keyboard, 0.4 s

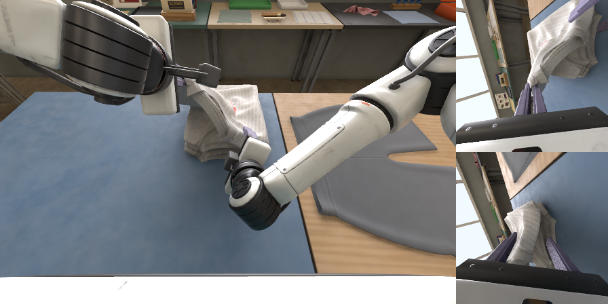R 37 390 323, -1 50 86, -38 80 -47, 80. L -110 219 379, -1 56 83, 1 83 -56, 6. Base. Head 0 53. Camera 485, 0 80 60, 100 0 0

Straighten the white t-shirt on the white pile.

R> d6 f5 w12 e5 j9 L> x1
